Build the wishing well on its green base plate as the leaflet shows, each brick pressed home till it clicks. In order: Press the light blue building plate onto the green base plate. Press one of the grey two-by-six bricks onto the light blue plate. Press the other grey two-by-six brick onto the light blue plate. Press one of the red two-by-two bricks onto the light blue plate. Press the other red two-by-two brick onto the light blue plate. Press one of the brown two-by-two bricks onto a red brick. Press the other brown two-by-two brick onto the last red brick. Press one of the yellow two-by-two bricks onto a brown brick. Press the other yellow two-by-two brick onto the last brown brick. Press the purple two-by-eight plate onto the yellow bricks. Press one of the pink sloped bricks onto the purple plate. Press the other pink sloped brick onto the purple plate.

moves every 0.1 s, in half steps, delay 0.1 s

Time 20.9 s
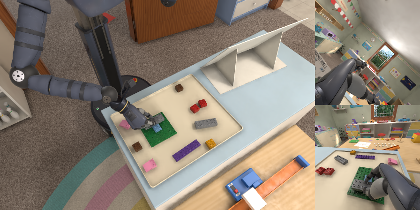C557 R486705365555578530544503410005t515532625i517561626m506545563r490543556l478542551e371648383 L544595447476502403405518524096t515512623i521394624m504394625r487393622l472396602e510668537

R496502498
R497502500
R498504501
R500514503
R500522503
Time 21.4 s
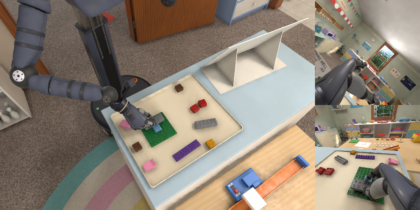C557 R486705365556578530544503410005t515532625i517561626m506545563r490543556l478542551e371648383 L544595447476501403405518524096t515512623i521394624m504394625r487393622l472396602e510668537

R500530503500500503500
R500536503499502506500
R501544504
R501552504501500507500
R500558503
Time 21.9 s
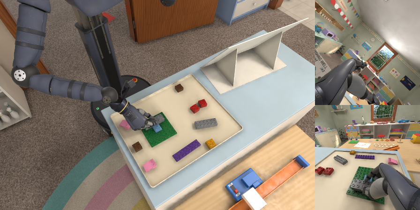C557 R486706365556578529544501410006t517532625i518561626m506545563r490543556l478542551e372649384 L543595448476501403405519524096t515512623i521394624m504394625r487393622l472396602e509668537

R501562504500502510500
R499564506500502510500
hold
hold
hold
